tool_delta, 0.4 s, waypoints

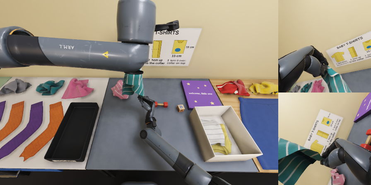R 11 562 455, -72 -33 61, 65 -1 76, 0, tips 16 39 124, 24 50 125, 6 50 125, -13 48 121. L -15 211 433, 3 90 44, 30 41 -86, 0, tips 17 -46 120, 24 -57 124, 6 -58 124, -13 -52 121. Base. Head 0 49. Camera 738, 0 75 66, 100 0 0

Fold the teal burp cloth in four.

R500500500t505535482i498478489m500489494r500500500 L500500500t504477488i498518492m500509496r500500500 B500500500 E500500
